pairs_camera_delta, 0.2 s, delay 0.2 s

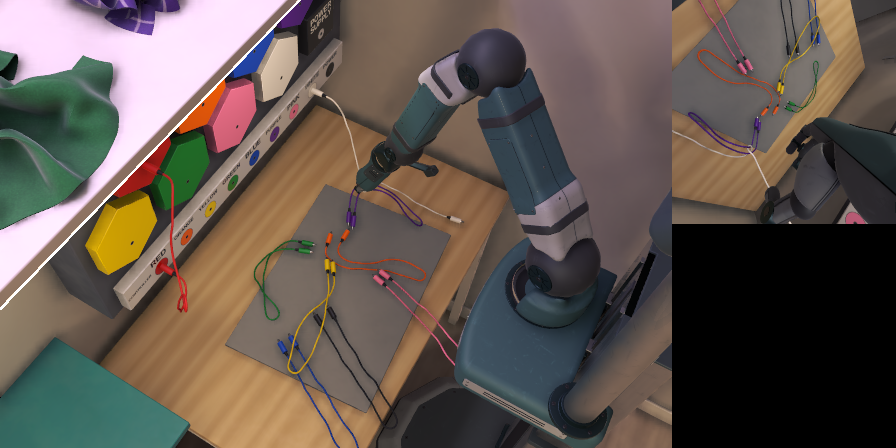R 91 -129 1574, 12 -31 94, -68 67 31, 35, tips 16 12 111, 15 81 112, 7 43 74. Base. Camera 1493, 1 -55 -83

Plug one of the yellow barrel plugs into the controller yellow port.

position x=-54 y=+73 z=+19 rotation rx=-3.5 ry=-6.3 rz=+20.6 grip=+11 thumb thumb_x=+0 thumb_y=-8 thumb_z=+13 index index_x=+0 index_y=+8 index_z=+13 middle middle_x=+0 middle_y=+0 middle_z=-1 | base forward=+0 left=+0 turn_left=+0.0
